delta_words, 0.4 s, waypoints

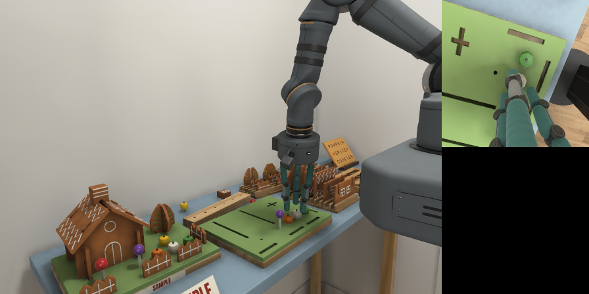R 189 312 756, 1 98 18, 98 -5 21, 32. Base. Camera 381, -1 19 98, 100 4 0

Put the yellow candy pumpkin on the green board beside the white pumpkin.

R left 151 up 8 away 62 tipnear 5 cw 9 tipleft 4 open 8 B500500500
